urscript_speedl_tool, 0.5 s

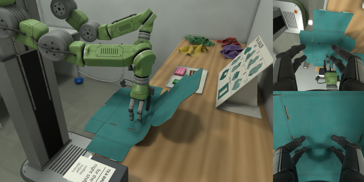R 24 487 641, -1 100 0, 37 0 93, 70, tips 18 -43 147, 18 42 146, -18 43 146, -18 -44 147. L 20 391 873, -14 91 -39, 95 2 -31, 70, tips 19 43 146, 18 -43 147, -18 -43 147, -18 43 147. Base. Camera 1317, 1 51 86, 100 -2 0

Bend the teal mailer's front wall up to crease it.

speedl(in_tool([-0.005, -0.001, 0.025, 0.00, 0.00, 0.00]), a=5) # right
rq_move(113) # right
set_thumb([0.000, 0.000, 0.000]) # right
set_index([0.000, 0.000, 0.000]) # right
set_middle([0.000, 0.000, 0.000]) # right
set_ring([0.000, 0.000, 0.000]) # right
speedl(in_tool([-0.126, -0.127, 0.175, -0.38, 0.62, 0.16]), a=5) # left
rq_move(114) # left
set_thumb([0.000, 0.000, 0.000]) # left
set_index([0.000, 0.000, 0.000]) # left
set_middle([0.000, 0.000, 0.000]) # left
set_ring([0.000, 0.000, 0.000]) # left
set_base([0.000, 0.000, 0.000])
